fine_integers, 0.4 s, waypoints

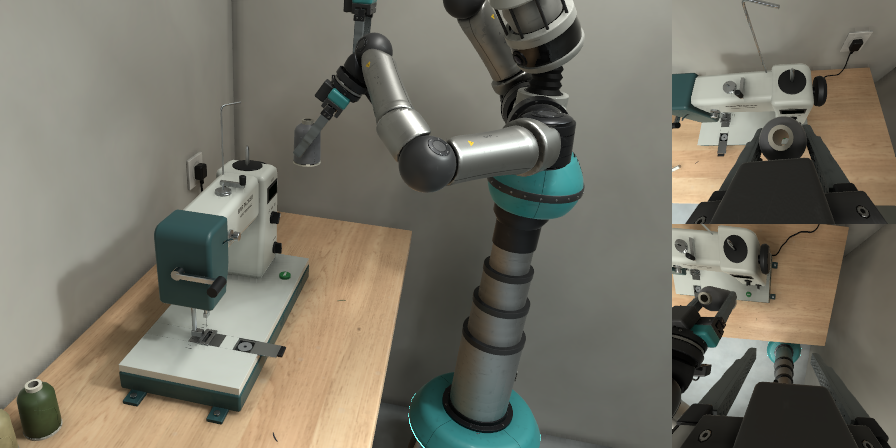R 399 36 1304, 0 0 -100, 0 -100 0, 80. L 475 201 1157, 55 4 -84, 6 -100 -1, 54. Camera 213 1224 1492, 16 -89 -43, -98 -21 6
39900,3638,130366,31411,2,7,8000,47550,20118,115659,-29822,-845,-8887,5395

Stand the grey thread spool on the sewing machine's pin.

39913,3621,130355,31418,-5,1,8000,56595,19077,117681,-29909,-195,-9004,4442
